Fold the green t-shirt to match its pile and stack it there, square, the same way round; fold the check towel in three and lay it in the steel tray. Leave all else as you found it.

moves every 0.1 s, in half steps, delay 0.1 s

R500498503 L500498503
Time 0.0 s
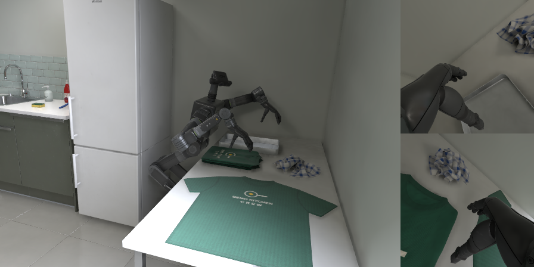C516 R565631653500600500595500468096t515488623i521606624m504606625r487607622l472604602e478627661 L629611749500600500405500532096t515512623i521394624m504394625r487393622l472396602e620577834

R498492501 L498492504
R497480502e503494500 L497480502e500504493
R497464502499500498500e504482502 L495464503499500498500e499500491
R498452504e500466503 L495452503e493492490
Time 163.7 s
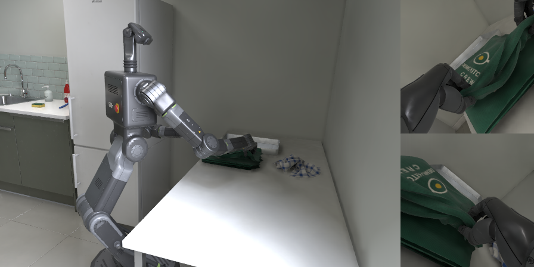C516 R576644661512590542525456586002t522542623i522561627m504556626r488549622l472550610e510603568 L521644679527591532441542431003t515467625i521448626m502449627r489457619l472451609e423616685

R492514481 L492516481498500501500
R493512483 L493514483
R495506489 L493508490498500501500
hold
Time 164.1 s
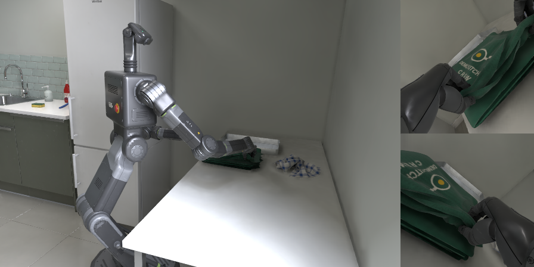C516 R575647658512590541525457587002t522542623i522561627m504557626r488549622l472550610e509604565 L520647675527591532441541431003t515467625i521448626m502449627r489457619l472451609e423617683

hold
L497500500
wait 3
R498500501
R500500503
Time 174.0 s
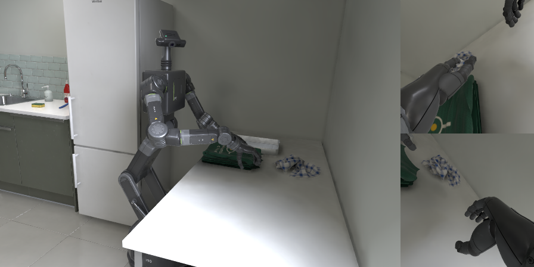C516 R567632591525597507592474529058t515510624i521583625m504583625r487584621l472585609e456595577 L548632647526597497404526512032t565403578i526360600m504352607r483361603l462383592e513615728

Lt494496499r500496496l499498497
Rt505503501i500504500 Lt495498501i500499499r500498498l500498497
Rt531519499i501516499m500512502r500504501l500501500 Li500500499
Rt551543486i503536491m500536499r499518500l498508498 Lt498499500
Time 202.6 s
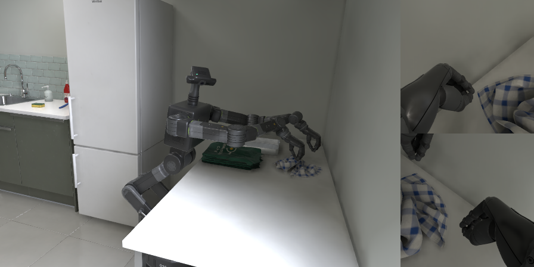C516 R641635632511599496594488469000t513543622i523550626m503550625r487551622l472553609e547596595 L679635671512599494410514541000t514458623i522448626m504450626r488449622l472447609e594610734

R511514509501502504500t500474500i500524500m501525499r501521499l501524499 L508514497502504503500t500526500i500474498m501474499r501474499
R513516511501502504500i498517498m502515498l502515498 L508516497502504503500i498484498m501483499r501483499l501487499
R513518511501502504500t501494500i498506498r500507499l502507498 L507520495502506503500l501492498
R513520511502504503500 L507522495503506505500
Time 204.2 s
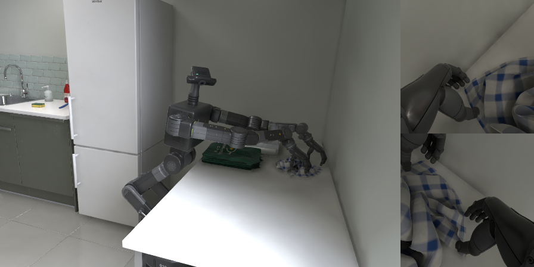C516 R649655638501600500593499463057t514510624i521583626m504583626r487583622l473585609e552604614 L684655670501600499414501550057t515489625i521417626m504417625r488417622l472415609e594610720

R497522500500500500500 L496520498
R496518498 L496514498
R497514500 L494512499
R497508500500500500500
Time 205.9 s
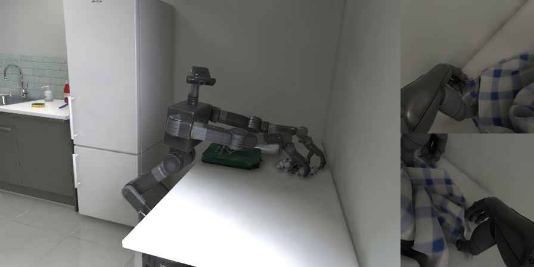C516 R649660638500600500593500463049t515513624i521578626m504577625r488577622l473577609e552607617 L684660669500600500414501551046t515484624i521423625m504422625r488423622l473423609e593610715

Rt500505500i500495500m500495500r500495500l500495500 Lt500496500i500505500m500505500r500506500l500505500
Ri500495500m500495500r500495500l500495500 Lt500496500i500505500m500505500r500505500l500505500
Rt500505500i500495500m500495500r500495500l500495500 Lt500496500i500505500m500505500r500506500l500505500
Rt501505500i500494500m500495500r500494500l500495500 Lt500496500i500505500m500505500r500506500l500505500
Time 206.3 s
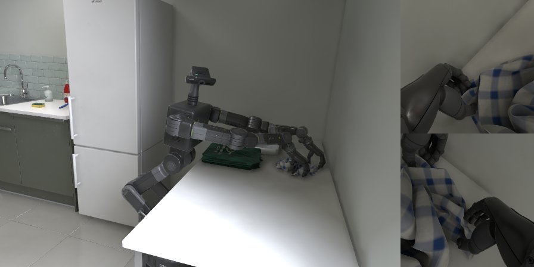C516 R649660638500600500593500463040t514517624i521572626m504571625r488571622l472570609e552607617 L684660669500600500414500551037t515480624i521428625m504428625r488430622l472430609e593610715

Rt501506500i500495500m500495500r500494500l500495500 Lt500496500i500505500m500505500r500506500l500505500
Rt501506500i500494500m500495500r500494500l500495500 Lt500495500i500505500m500505500r500506500l500505500
R496506498t500506500i500494500m500495500r500494500l500495500 Lt500495500i500505500m500505500r500506500l500505500
Rt500506500i500494500m500495500r500494500l500495500 Lt500495500i500505500m500505500r500506500l500505500
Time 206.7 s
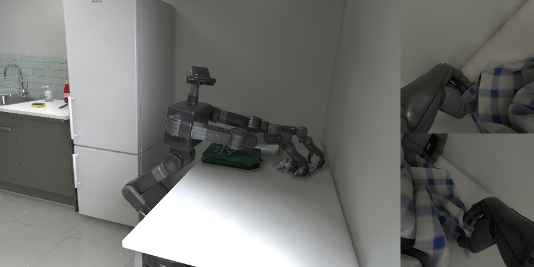C516 R649660638500600500593500463031t515520624i521567626m504565625r488564622l472564609e552607617 L684660669500600500414500551028t515477624i521433625m504434625r488436622l472436609e593610715

Rt500506500i500494500m500495500r500494500l500495500 Lt500495500i500505500m500505500r500506500l500505500
Rt500506500i500494500m500495500r500494500l500495500 Lt500495500i500505500m500505500r500506500l500505500
Rt500507500i500494500m500495500r500494500l500495500 Lt500495500i500505500m500505500r500506500l501505500
Rt500507500i500494500m500495500r500494500l500495500 Lt500494500i500505500m500505500r500506500l501505500
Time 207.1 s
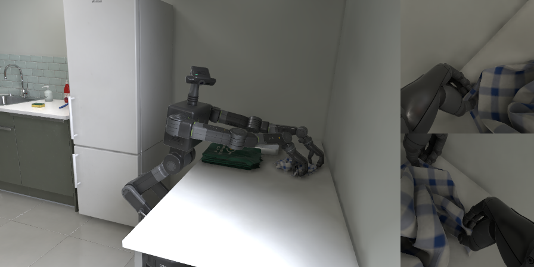C516 R649660638500600500593500463017t515526625i521559626m504558625r487556622l472557609e552607617 L684660669500600500414500551015t515471624i521440625m504441625r488445622l472443609e593610715

Rt500507500i500494500m500495500r500494500l501495500 Lt500494500i500505500m500505500r500506499l500505500
Rt500507499i500493499m500495500r500494499l501495500 Lt500493500i500506500m500505500l500505500
Rt500508500i500493499m500495500 Lt500493500i500506500m500505500
Rt501507500m500495500 Lt501493500i500507499m500505500r500501500
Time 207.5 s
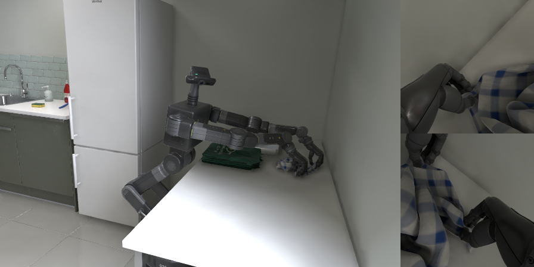C516 R649660638500600500593500463004t514533625i521552626m504552625r487549622l472551609e552607617 L684660669500600500414500551005t514466625i521445626m504446625r488452621l472449609e593610715

Rt501503500i500499500m500499500 Lt501491499i500507498m500506499
Rt501509497i500495498m500496498 Lt501491498m500503499
Rt501512496i499493497m500495498 Lt502486496i499508497m501504498
hold
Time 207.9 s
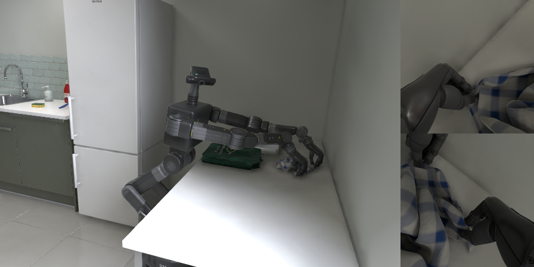C516 R649660638500600500593500463001t514535625i521550626m504551626r487547621l473549609e552607617 L684660669500600500414500551001t514464626i521448626m503449626r488453621l472451609e593610715

hold
hold
R496496498t502514496i499492497m501495498 L496494501499500498500t501485495i499508497
R495484496499498498500t502519494i499489496m501494497e500488486 L496482501t502479493i499511496m500506497
R493470497498496497500t503522492i499488495m501493496e500484476 L494468502498500497500t503477492i499513495m500507497
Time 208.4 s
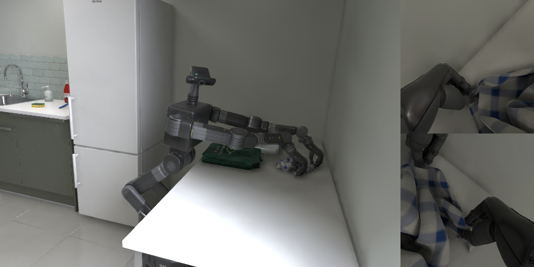C516 R649660638500600500593500463000t514535625i521550625m503550626r487547621l473549609e552607617 L684660669500600500414500551000t514463626i521449626m504449626r488453621l472451609e593610716

R492458499499496496500e499480474 L490456500
R490456497499494496500 L487456502498500494500t503477491e505496531
R492454496498492494500m501492496 L488454501498500494500e504492529
R491456494497490492500 L487454502495500493500e503496532
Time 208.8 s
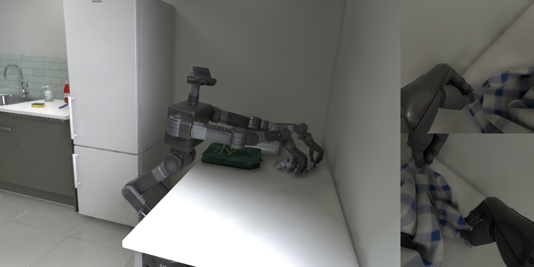C516 R648654638502600499594497466000t514535625i521549625m503551626r487547621l473549609e552603611 L683654670502600499414503551000t514464626i521450626m503449626r488453621l472451609e594611722

R490456493499488491500 L484454502495502493500
R490452490497484490500 L482452503494504492500
R490450490499480488500 L478452503495504489500
R489450488498478487500 L476450505492504489500
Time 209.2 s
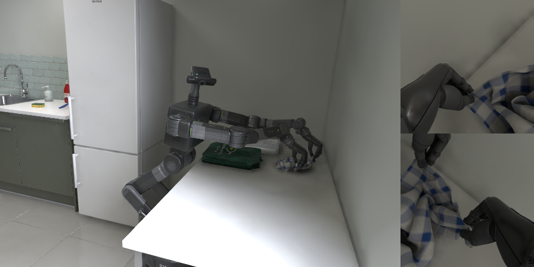C516 R647645636509600498596491474000t514535625i521549625m503551627r487547621l473549609e550600603 L681645670507600496415509551000t514464626i521450625m503449626r488453621l472451609e594611730

R488450487498476487500 L473448504492504489500
R487450485498476487500 L472450505492504489500
R488448484500476486500 L471448504493504487500
R488446484500478486500 L471446504493504487500
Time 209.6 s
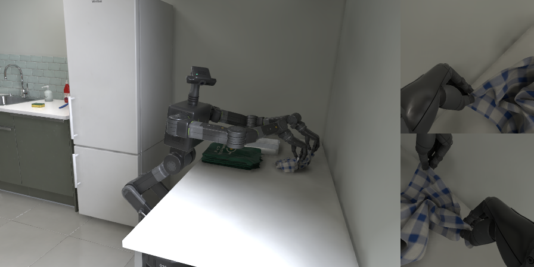C516 R646636634518598498598482490000t514535625i521549625m503551627r487547621l473549609e547598593 L677635671515598490417518553000t514464626i521450625m503449626r488453621l472451609e593612739

R487444485501482487500 L471446501493504490500
R485446486501484487500e482482464 L471446501493502490500
R485446486501484487500 L472444503493502490500
R485446486501484487500 L471444501493502490500
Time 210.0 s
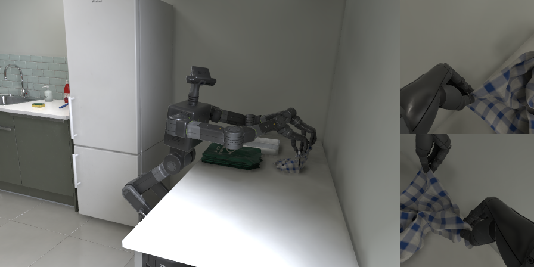C516 R644625631527596501596473503000t515535625i521549625m503551627r487547621l473549609e543596585 L672625671523596485420527554000t514464626i521450625m503449626r488453621l472451609e592612746

R483444487502484489500 L473446500493504490500e496488522
R483446487502486489500 L472446498493504490500
R482448486502488489500 L472446498493502490500
R483450487503488488500 L470448497494502492500
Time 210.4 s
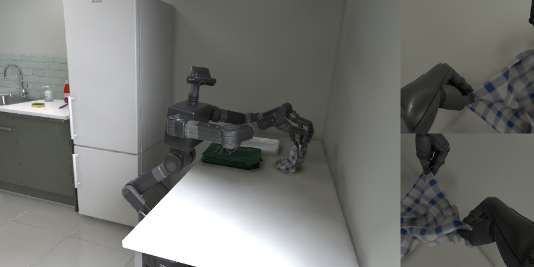C516 R642615629535594504593465513000t515535625i521549625m503551627r487547621l473549609e539593579 L667614671529594480423535554000t514464626i521450625m503449626r488453621l472451609e591610751

R485452486503488490500 L472450498494502492500
R485452486503490490500 L473452497494502492500
R485454489503490490500 L474456499494502492500
R483458490503492490500 L476456497494502492500
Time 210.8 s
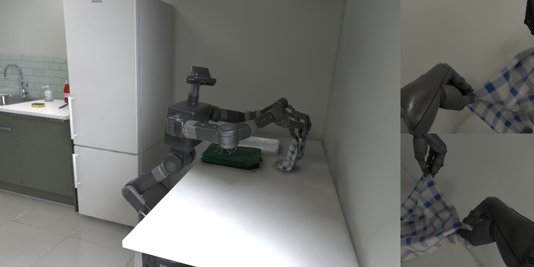C516 R640605627541591509589458519000t515535625i521549625m503551627r487547621l473549609e535591574 L662605671534591476426542553000t514464626i521450625m503449626r488453621l472451609e591609754

R485462489501492492500e487488485 L476460497495502493500
R487464489503494493500 L478464496497502495500
R487466489503494493500 L479466498497500495500
R487470492 L480468497497500495500
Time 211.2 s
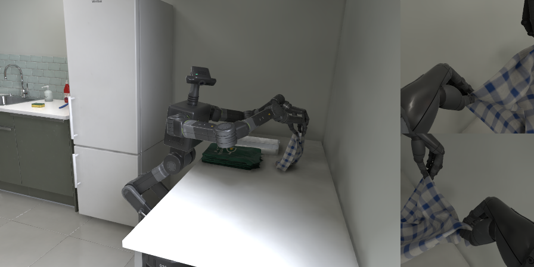C516 R637598625545588512585453523000t515535625i521550625m503551627r487547621l473549609e532589571 L658597671538588472429547552000t514464626i521450625m503449626r488453621l472451609e590608755

R488474494501496494500 L483474497497500495500
R492482496 L489482498
hold
hold
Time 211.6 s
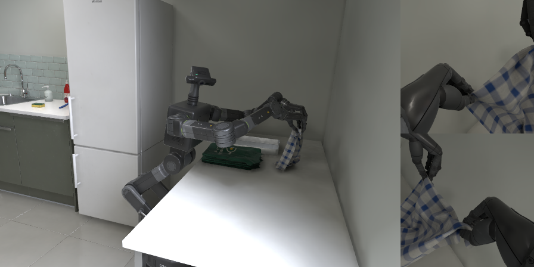C516 R636593624548587514583450525000t515536625i521550625m503551627r487547621l473549609e531588569 L656592670540587470430550551000t514464626i521450625m503449626r488453621l472451609e590607756

hold
hold
hold
hold
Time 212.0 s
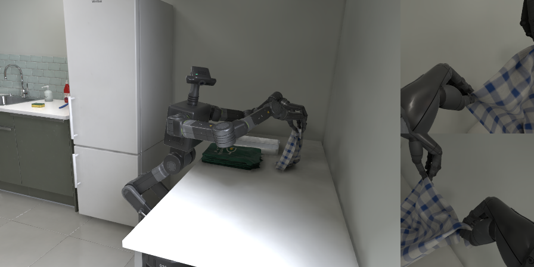C516 R636593624548587514583450525000t515536625i521550625m503551627r487547621l473549609e531588569 L656592670540587470430550551000t514464626i521450625m503449626r488453621l472451609e590607756

R496490501 L497490500
R496476501e503500510 L496476501e497488492
R496460501e503494518 L494460499e493478487
R493450500499500498500e501484522 L494450499499500498500e490466485
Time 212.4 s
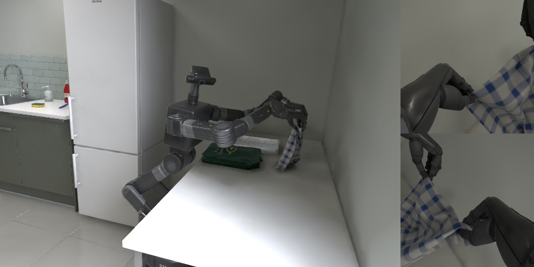C516 R636590624548587514583450525000t515536625i521550625m503551627r487547621l473549609e531588569 L656590670540587470430550551000t514464626i521450625m503449626r488453621l472451609e590606755

R493446500e501476522 L496446501e490460485
R497440500e502468523 L497438500e491454484
R499448498e501466522 L497446500e492458486
R500452500e498466518 L499450498e492458486
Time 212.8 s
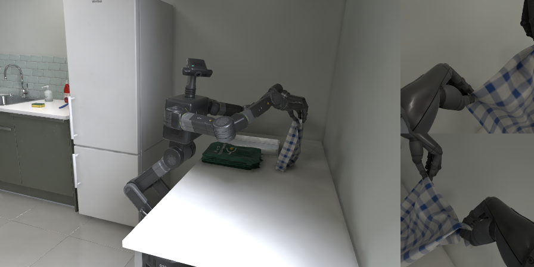C516 R635579624548586514583450525000t515536625i521550625m503551627r487547621l473549609e531583574 L655578670541586470430551551000t514464626i521450625m503449626r488453621l472451609e588598752

R499450498e497464517 L499452498e492458489
R497454500e499464516 L497454500e491458491
R497454500e498464514 L496456498e493458493
R497458500e498466514 L497456500e493460493
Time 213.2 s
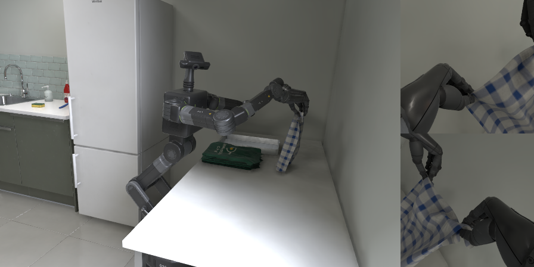C516 R635570624548587514583450525000t515536625i521550625m503551627r487547621l473549609e531576577 L655569670541586470430550551000t514464626i521450625m503449626r488453621l472451609e587589750

R499454498e499464513 L499456498e494458492
R499460498e499468513 L497458500e494462492
R497458500e499468513 L499458498e496462491
R497460500e498468511 L497458500e494462492
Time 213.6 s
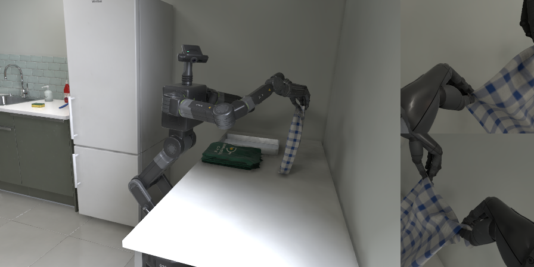C516 R636562624548586514583450525000t515536625i521550625m503551627r487547621l473549609e530569579 L655561670541586470430550551000t514464626i521450625m503449626r488453621l472451609e585581749

R496456498e501464512 L497454500e496458491
R498454497e502464513 L496454498e496458491
R497452500e503464515 L499452498e497458490
R497454500e503466515 L499454498e497460490
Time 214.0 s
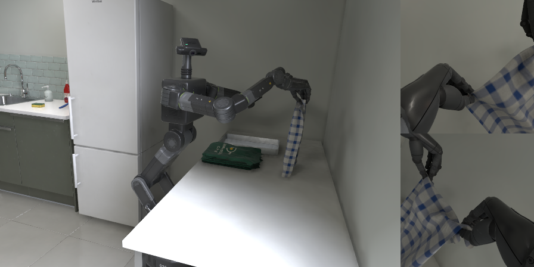C516 R636554624548587514583450525000t515536625i521550625m503551627r487547621l473549609e530562581 L656553670541586470430550551000t514464626i521450625m503449626r488453621l472451609e584573748

R497458500501500502500e504470512 L497460500e497462490
R499472498e503480510 L496472498e497472492
R497482500e504492512 L497480500e499486488
Re501506509
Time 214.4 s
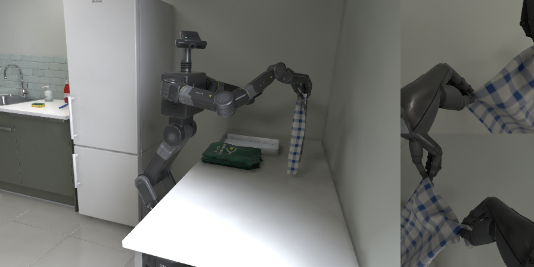C516 R636547624548587514583450525000t515536625i521550625m503551627r487547621l473549609e531556584 L656546670541586470430550551000t514464626i521450625m503449626r488453621l472451609e584566746

hold
hold
hold
hold
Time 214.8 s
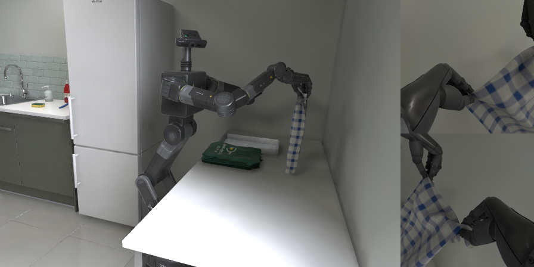C516 R636547624548587514583450525000t515536625i521550625m503551627r487547621l473549609e531557585 L656546670541586470430550551000t514464626i521450625m503449626r488453621l472451609e583566746

L496496498
hold
hold
R497490495500494500500 L494494499501500502500
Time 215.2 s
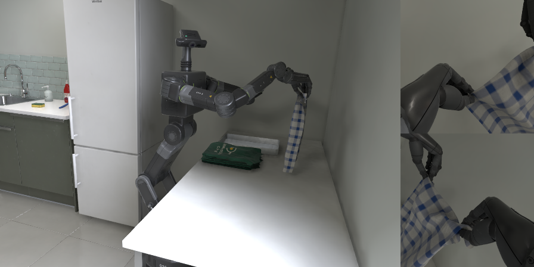C516 R636546624548587514583450525000t515536625i521550625m503551627r487547621l473549609e531557585 L656546670541586470430550551000t514464626i521450625m503449626r488453621l472451609e583566746

R495482493500488500500 L493492497
R493474490502482499500 L492490496
R492472489500480497500 L491490494
R492470486502476499500 L488490494
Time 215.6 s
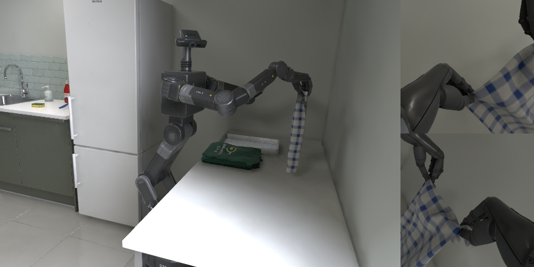C516 R636543623546587519581450532000t515536625i521550625m503551627r487547621l473549609e531555585 L655545670540587471430550551000t514464626i521450625m503449626r488453621l472451609e584566745

R492470486500476500500 L488490494500502500500
R493470487500476500500 L489490495
R495472489500478500500 L489488495
R495476489500480500500 L490490497
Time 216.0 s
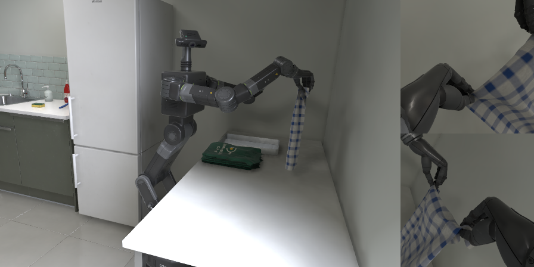C516 R635538621543587526574450544000t515536625i521550625m503551627r487547621l473549609e532551586 L654544669540587470430550552000t514464626i521450625m503449626r488453621l472451609e584565745

R493478490500484500500 L490492497502500499500
R494486495500490500500 L494494499
hold
hold
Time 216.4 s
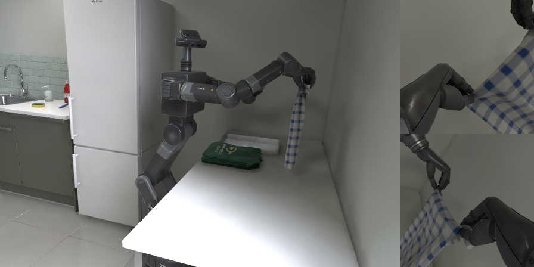C516 R634535620540587530570450551000t515536625i521550626m503551626r487547621l473549609e534546588 L653543668540587471430550552000t514464626i521450625m503449626r488453621l472451609e584565744

hold
hold
B500496501
B500487502
